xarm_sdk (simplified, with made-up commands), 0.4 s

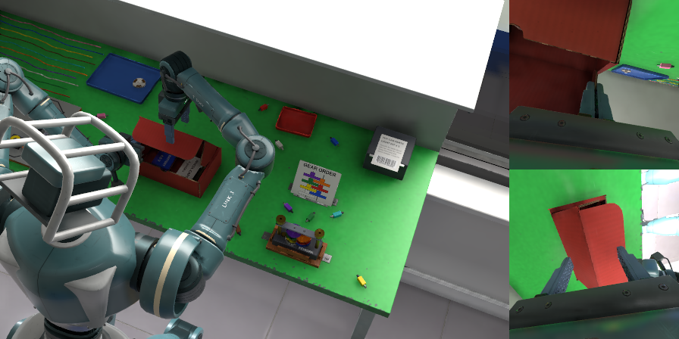R 484 -21 198, -9 1 -100, -99 5 9, 74. L 475 97 113, 89 -4 -46, 4 100 -2, 2. Base. Camera -480 -537 1511, 56 17 -81, 34 -94 3
right.set_servo_cartesian([484.4, -20.5, 197.5, 174.7, 0.0, -93.0])
right.set_gripper_position(570)
left.set_servo_cartesian([475.0, 97.3, 113.4, -178.0, 62.7, 179.5])
left.set_gripper_position(17)
base.move(0.0, 0.0, 0.0)

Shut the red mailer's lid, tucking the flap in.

right.set_servo_cartesian([486.3, -23.1, 170.7, 174.6, 0.0, -93.1])
right.set_gripper_position(532)
left.set_servo_cartesian([468.6, 95.2, 108.9, -177.9, 62.2, 179.6])
left.set_gripper_position(106)
base.move(0.2, -0.2, 0.0)
